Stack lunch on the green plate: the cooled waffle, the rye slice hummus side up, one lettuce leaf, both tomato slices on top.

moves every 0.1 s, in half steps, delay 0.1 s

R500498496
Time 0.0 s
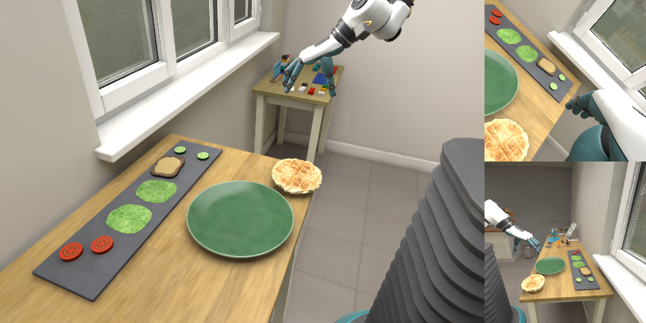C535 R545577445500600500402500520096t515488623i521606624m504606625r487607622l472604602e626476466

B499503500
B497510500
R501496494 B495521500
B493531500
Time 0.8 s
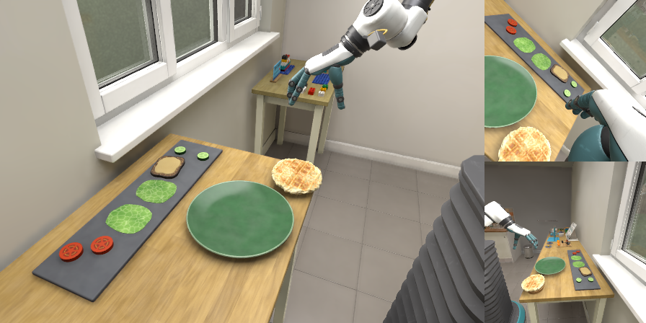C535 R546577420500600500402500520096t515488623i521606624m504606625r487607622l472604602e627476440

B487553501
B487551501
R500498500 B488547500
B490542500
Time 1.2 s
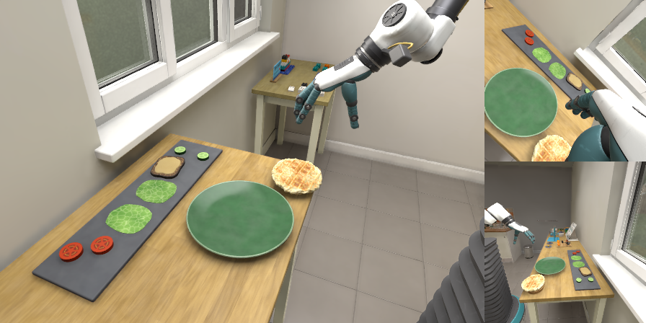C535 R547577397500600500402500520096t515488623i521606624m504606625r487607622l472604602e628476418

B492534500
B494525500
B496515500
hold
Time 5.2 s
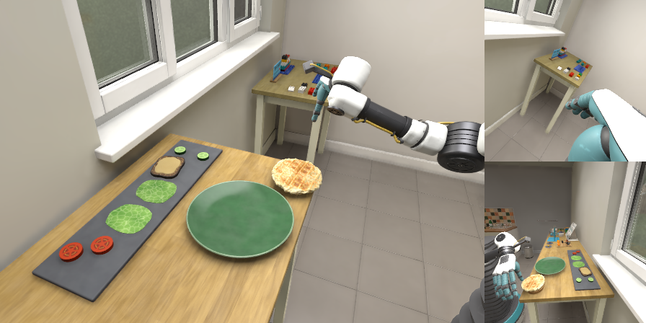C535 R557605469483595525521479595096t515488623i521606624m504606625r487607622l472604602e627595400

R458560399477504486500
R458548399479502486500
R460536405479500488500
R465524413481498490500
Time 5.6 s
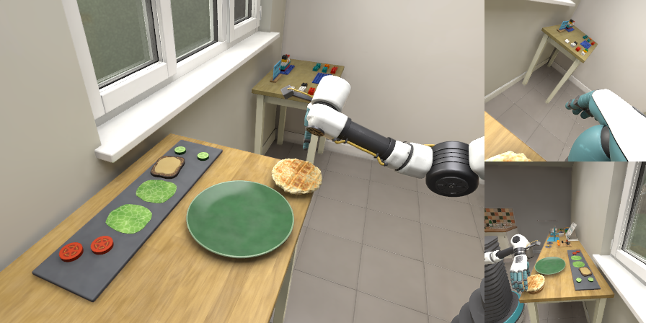C535 R548616449493599509522492597096t515488623i521606624m504606625r487607622l472604602e614598386

R471518422485498491500
R479512438489498491500
R482506449491498493500
R489502469
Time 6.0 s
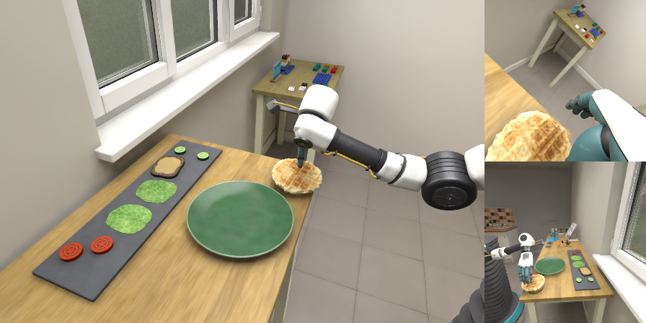C535 R543620435500600501520499598096t515488623i521606624m504606625r487607622l472604602e607598377

hold
hold
hold
hold
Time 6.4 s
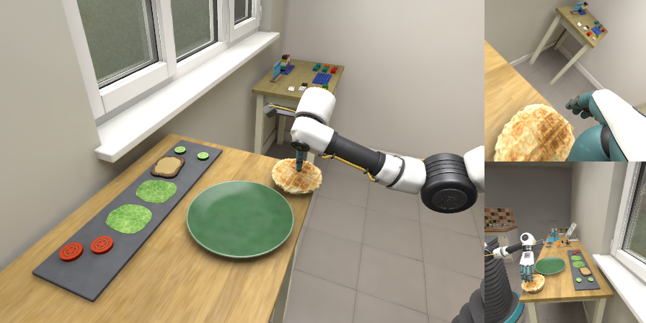C535 R543620434500600500520500598096t515488623i521606624m504606625r487607622l472604602e606598376

hold
R502492496
hold
hold
hold
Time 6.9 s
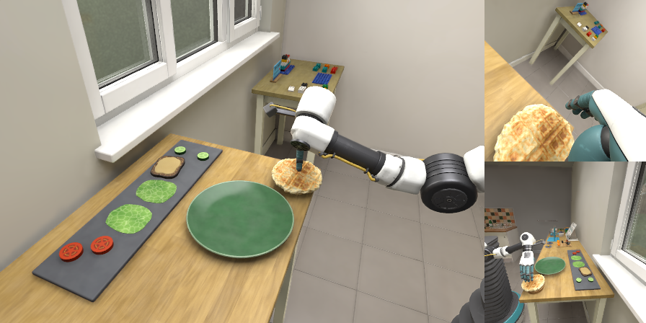C535 R543619433500600500520500598096t515488623i521606624m504606625r487607622l472604602e606598376

Ri500501500
Rt500495498i500506497m500503498r500501500
Rt497487494i500514493m500510495r500506497l500503498
Rt500481488i500520487m500514491r500511494l500507495
Rt501481486i500521486m500520486r500519487l498515488
Rt499488489i500513489r500514489l498516485
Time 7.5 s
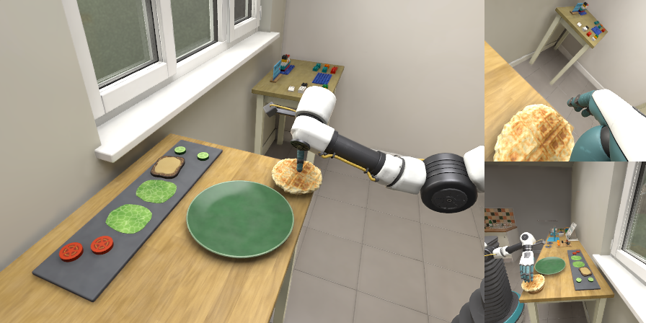C535 R543619433500600500520500598096t514473616i521620617m504617619r487614618l472608600e606598376

Rt500494493i500507492m500510491
Rm500504496r500507494
Ri500501498l499504496
R502502498
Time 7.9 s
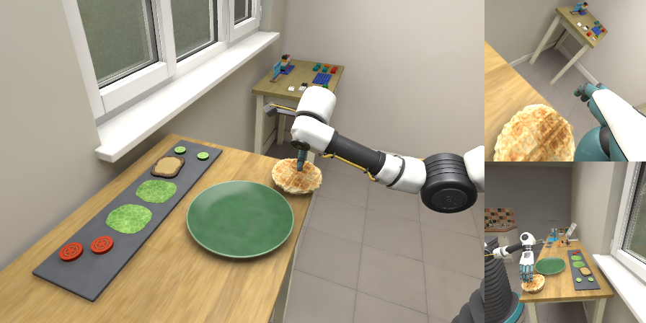C535 R543619433500600500520500598096t515464606i521629607m504630608r487628607l471620589e606598376

R498520498l499504496
R494540499l499504496
R492562499
R494570500
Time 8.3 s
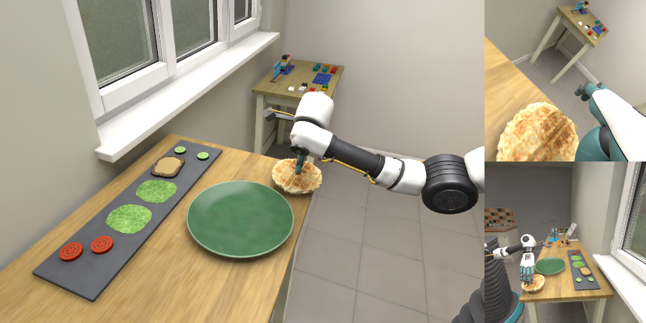C535 R542625434500600500520500598096t515464606i521630607m504630608r487631605l469624584e607599375

R498570498
R502556498
R502542498
R502528498
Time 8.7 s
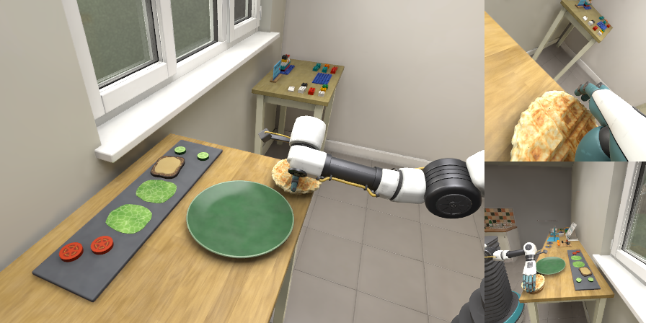C535 R541639434500600500520500598096t515464606i521630607m504630608r487631605l470624585e608600374

R502512496
R502502496
hold
Rt501500500
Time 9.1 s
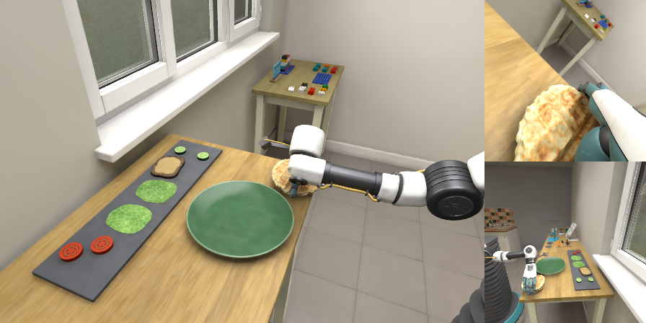C535 R541642434500600500520500598096t515464606i521630606m504630608r487631605l470624585e608600373

Rt501502503m500498503r500497502l501497503
R500494498t500509509m500488510r500487510l502490510
R498492498t500512510l502493507
R498492498t500511508m500491506r500493506l501495505
R500494498t500503502i500497502m500499499l500503497
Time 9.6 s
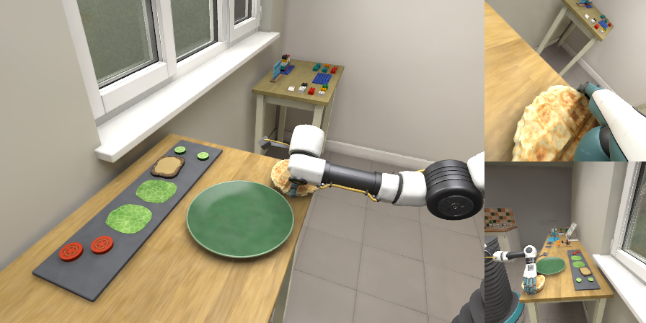C535 R540642434500600500520500598096t515471613i521630607m504623616r487620614l472614595e608600373

Rt500501500i500495504m500499499r500501499l500503497
R500494498t500502500i500495504m500498500
Ri500496503r500499500l499501499
R502492498t500505502i500495503m500496502r500498502l499500500
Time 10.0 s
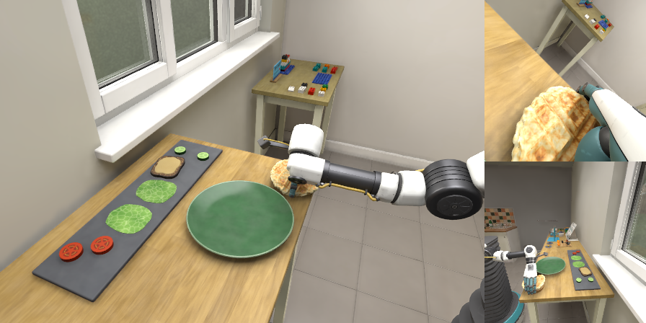C535 R540642434500600500520500598096t515473614i521626610m504622615r487620613l473614595e608600373

Rt500504503i500495504m500496503r500497503l499500500
Rt500504502m500496502r500497502
Rt500505503i500496503m500497502r500497502l499500500
Rm500497501
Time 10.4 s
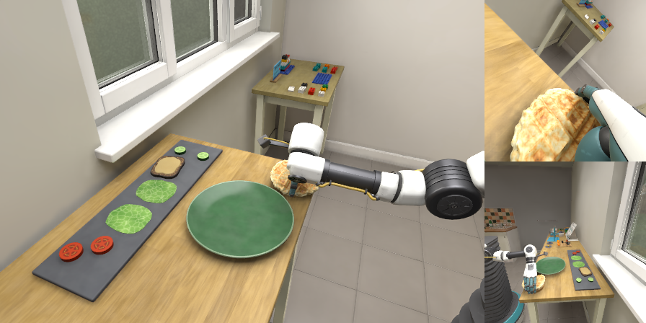C535 R540641434500600500520500598096t515475615i521623613m504619617r487618615l472612597e608600373

Rt500505502i500496502r500498501
R502494498t500505502i500496502m500497501r500498501l500500499
R502480498m500497502r500498501
R500460496500496500500t499504502i500497502r500498501
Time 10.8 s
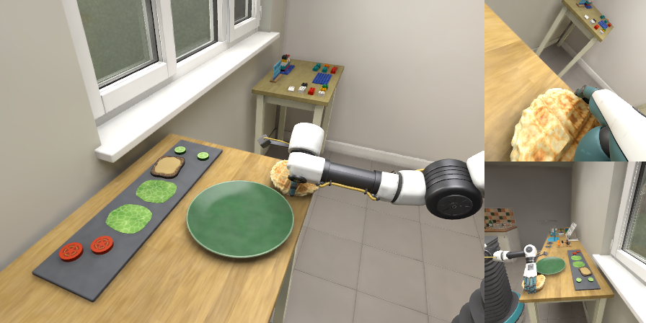C535 R540641434500600500520500598096t516478617i521620614m504617618r487616616l472610598e608600373

R498438494500484502500t499504502i500497502r500498501l500501499
R493424489500470500500t500504502i500497502m500498501r500498501l500501499
R478418474500456500500t500504501i500497502m500498501r500498501
R460424455500446500500t500495498i500500501m500502499r500501500l499504497
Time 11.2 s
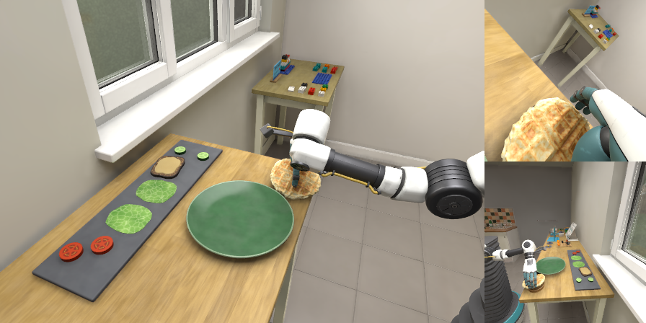C535 R539628432500600500505500600096t515482619i521617616m504614620r487614618l473608600e609600374

R451446444500446500500t500495498i500500501r500504498l499506495
R467474461500468500500
Ri500499501l499505496
Rr500501499l500503498
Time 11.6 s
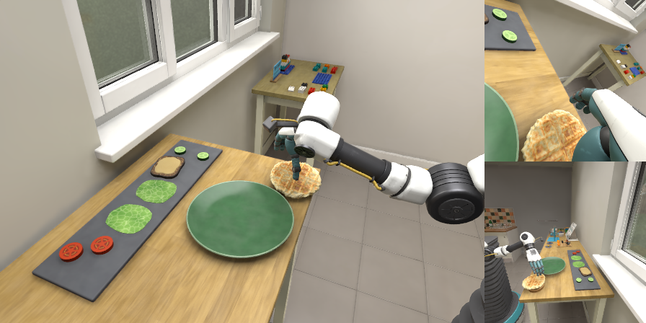C535 R531619424500600500476500597096t515478617i521617617m504616619r487617616l473610598e606600370

R504498500l499503498
R504496500500488500500t500493496i500511491m500511491r500507494l498510490
R510494501500466500500t499487490i500514489m500514489r500512490l497513487
R517494507500448500500t498488491i500512490m500511491
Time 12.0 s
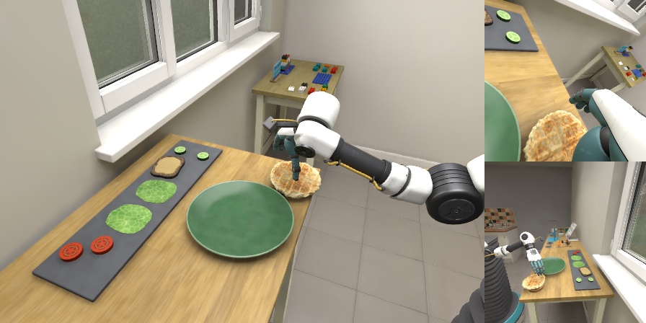C535 R532620424500600500471500596096t515474616i521621614m504622615r487620613l471616593e609601372

R521496508500442500500t500494494m500506496r500508493
R521496510500440502500t501498497
R519494508500440502500
R519494508500440500500
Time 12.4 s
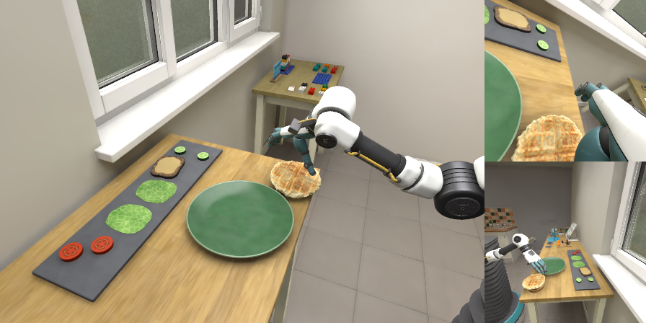C535 R535619427500600500434500575096t515465607i521630607m504631609r487631604l469624584e621604382

R519494506500440500500
R519494508500440500500
R519496508498440500500
R519496508498440500500
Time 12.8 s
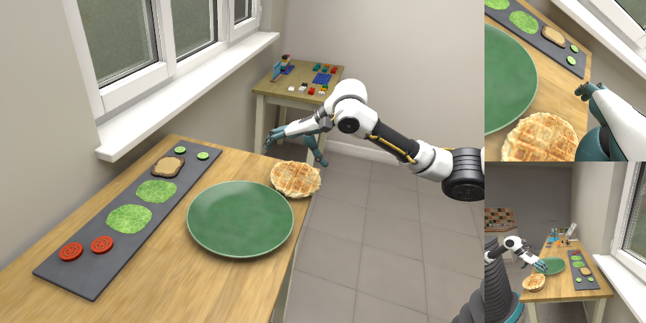C535 R539619429501600501409500541096t515464607i521630607m504631608r487631604l469624584e631601395

R519494508498440502500
R517494507500450502500
R508496503500474500500
hold
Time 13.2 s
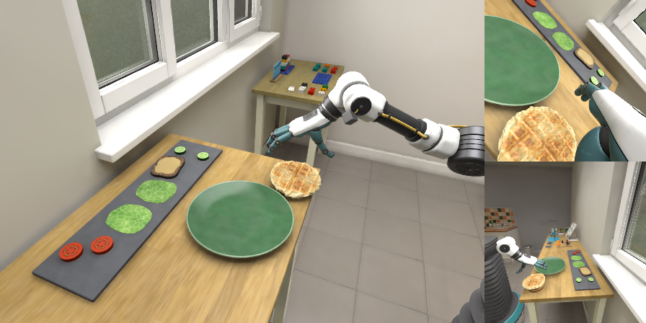C535 R542619431500600501400500504096t515464607i521630607m504631608r487631604l469624584e638595405

R500496498498500500500
hold
hold
R502498498
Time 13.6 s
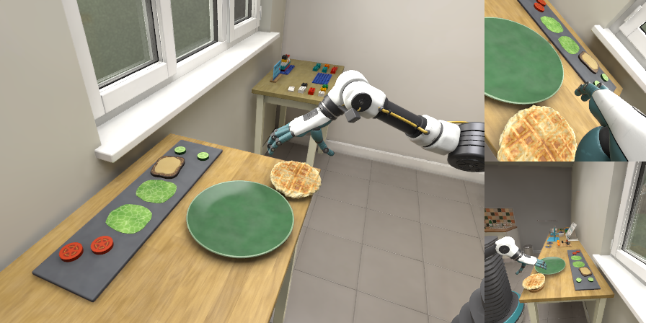C535 R542619431500600500400500503096t515464607i521630607m504631608r487631604l469624584e638594406

hold
hold
R500498496
hold
hold
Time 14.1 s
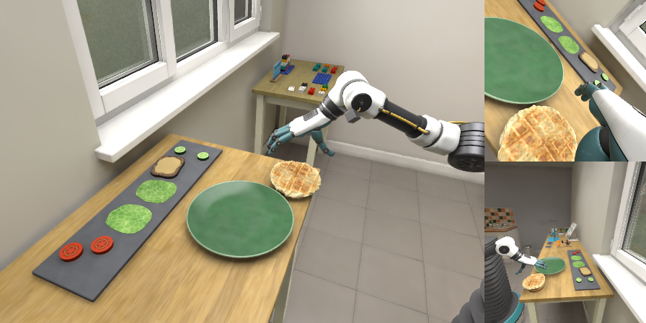C535 R542619431500600500400500503096t515464607i521630607m504631608r487631604l469624584e638595406

hold
R500516496
R497538492
R497562490
R497572490
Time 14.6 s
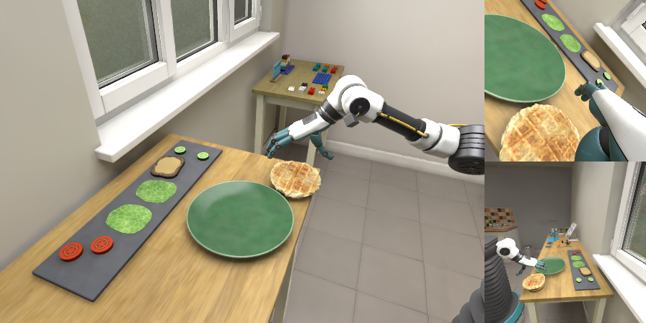C535 R542624430500600500400500503096t515464607i521630607m504631608r487631604l469624584e638597402

R500570494
R500560496
R500546498
R502534498
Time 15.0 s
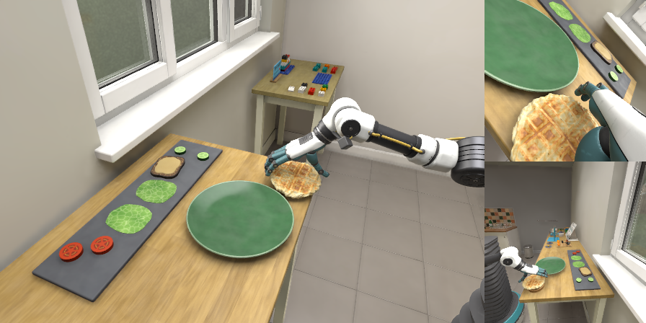C535 R541639429500600499400500503096t515464607i521630607m504631608r487631604l469624584e637601397

R502516498
hold
hold
hold
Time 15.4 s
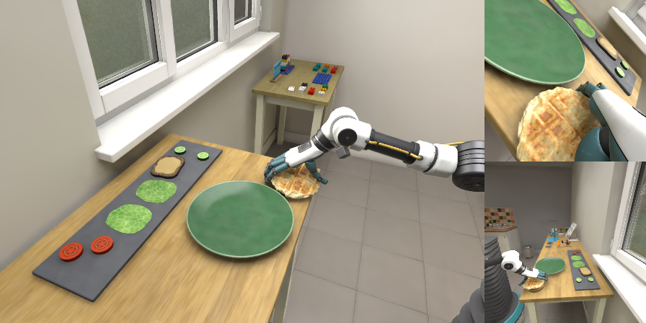C535 R541642429500600500400500503096t515464606i521630607m504631608r487631604l469624584e637602396

Rt499500500
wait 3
R500496500t500508507i500488510m500487510r500488510l502489511
Rt500512510
Ri500487510m500487510r500488509l502489510
Rt500510507i500493505m500494504r500495504
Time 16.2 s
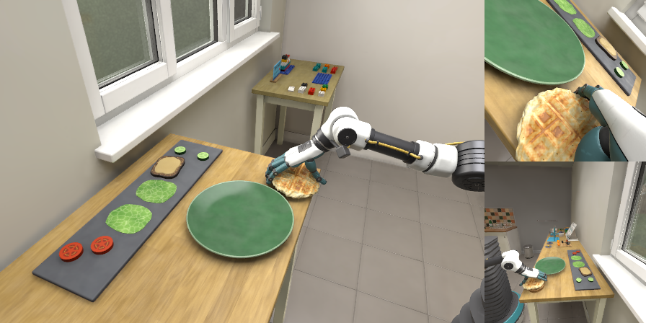C535 R541642430500600500400500503096t515470613i521622614m504620617r487621613l472613596e637601397

Rt500507504i500493504m500495503r500496503
Rt500506503r500496503
Rt500502502i500497502m500499501r500493505l499499501
Rt500499499i500495503m500497501r500493504l499497502
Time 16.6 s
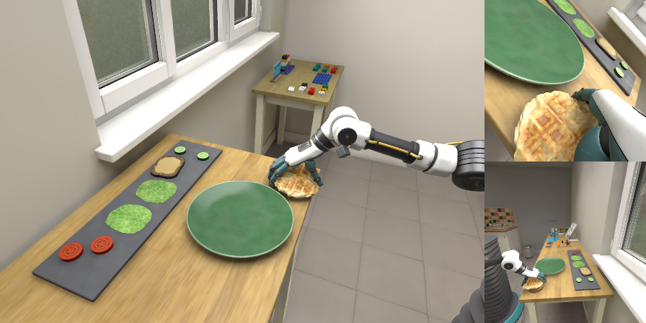C535 R541642430500600500400500503096t515476617i521616618m504615620r487616617l473609599e637601397

Rt500505501i500491504m500493502r500492504l500496503
Rt500508502i500490504m500492503r500493503l500496503
hold
Ri499495503
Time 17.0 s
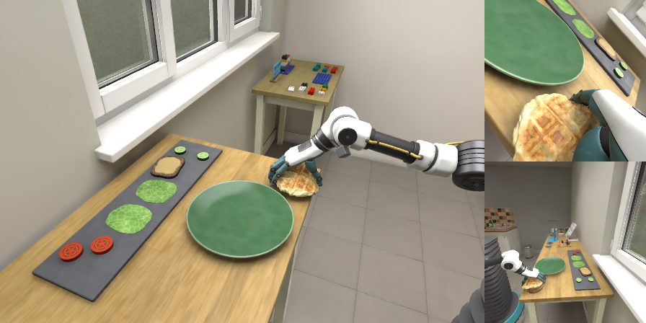C535 R541642430499600500400499503096t516480618i521609621m504613622r487608621l472605602e637601397

Rt500503501i499496502m500494502r500497500l500499501
R504500496m500494503
Rt499501501i500497501r500497500l500499501
R504498498t499499500i500499501
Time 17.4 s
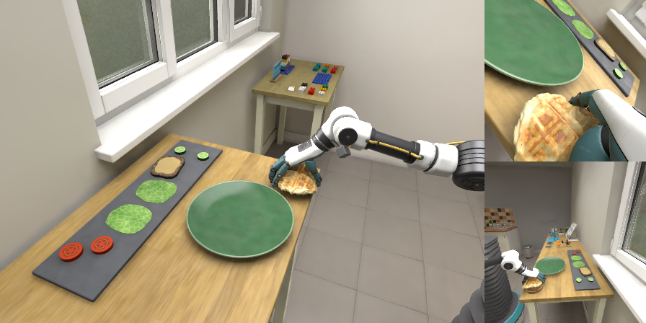C535 R541641429499600500400499503096t516482619i521607623m503612623r487605621l472603603e638601397

Rt499498500
R502500498r500498500
Rm500494502
Rr500498500l500499500
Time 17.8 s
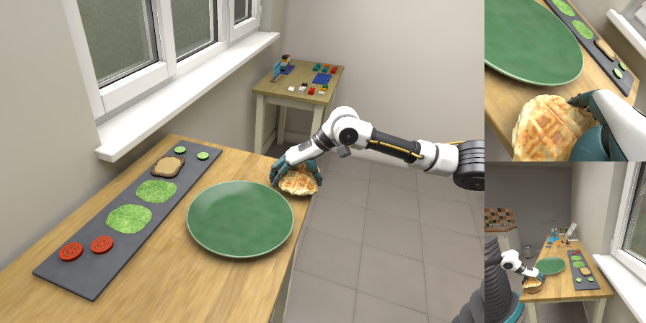C535 R541641430499600500400499503096t515478618i521608623m504611624r487603621l472601604e638601397

hold
hold
Rr500499500
hold
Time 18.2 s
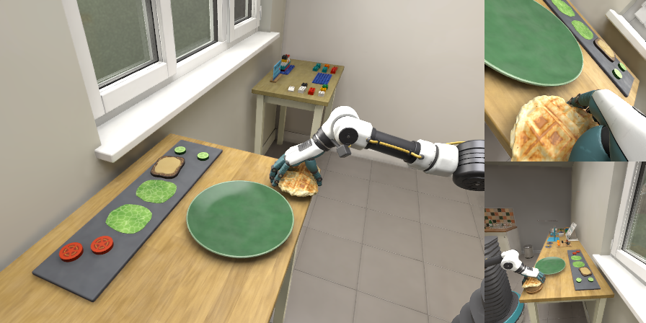C535 R541641430499600500400499503096t515478618i521608623m504611624r487601621l473597606e638601397

R502492498t500501500
R502478498
R500456496
R498436494502502500500
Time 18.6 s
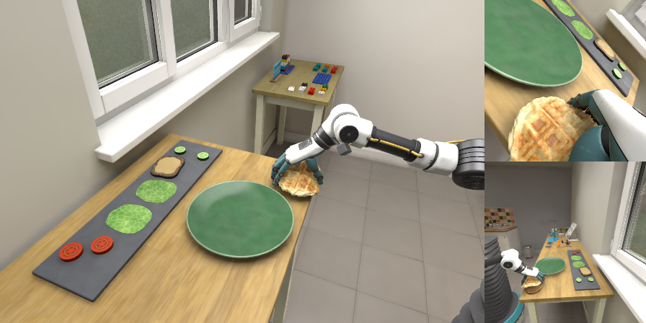C535 R541638429500600500400500503096t516478618i521607623m504606626r487601621l473597606e638601398

R489422485502504500500
R474418472500506500500t500502501i500504497m500507496r500513496l499514492
R454426458500508500500l499515491
R463458465i500506497m500507496l499512492
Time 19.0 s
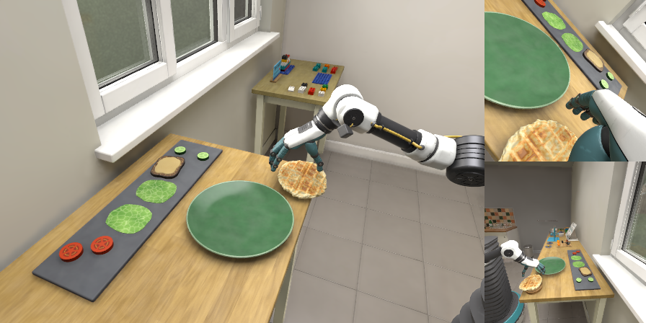C535 R536623425499600500400499507096t515480619i521608622m504610623r487610619l472607601e631600396

Ri500505498r500504499l500505496
hold
Rr500501500
hold
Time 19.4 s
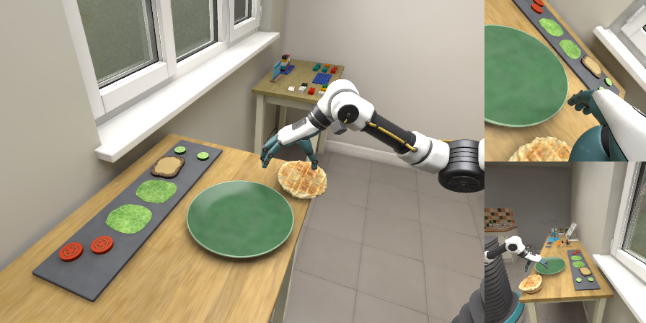C535 R534621423500600500400500508096t516481619i521613620m504613621r487614618l472611597e628600394

hold
R510490503500482500500t500498499i500502498m500503498r500502498l500502499
R523484510500464500500t500491496i500513490m500514490r500512490l498511489
R532486517500448500500t502483488m500512490l498511489
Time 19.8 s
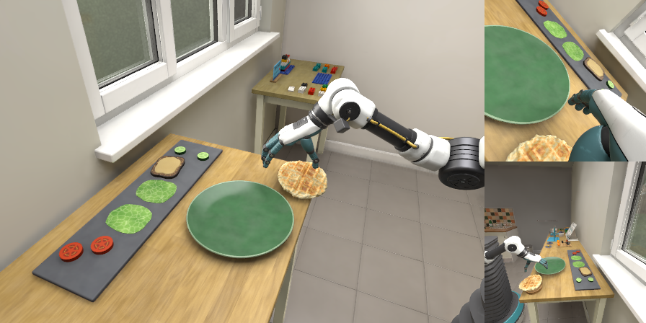C535 R536620424500600501400500496096t516478618i521616618m504617618r487617615l472615594e630598399

R534490519500438500500t499486489i500514489m500511491
R532490519500432500500i500507494m500507494r500508494
R532490517498432500500t498498496r500505496l499504496
R531492515498432500500
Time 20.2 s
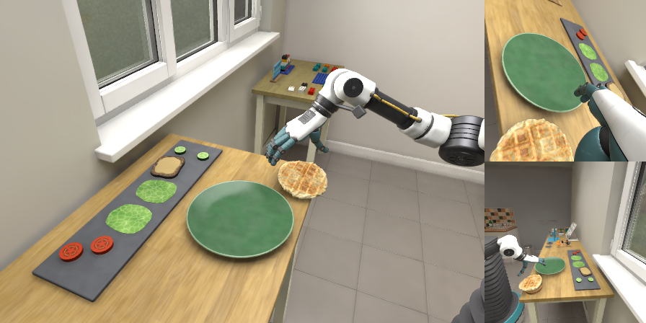C535 R542619428500600501410500457096t515464607i521629607m504629609r487629606l471621589e632591407

R529492516500438500500l499504495
R519494508500460500500
R508496501500484500500
hold
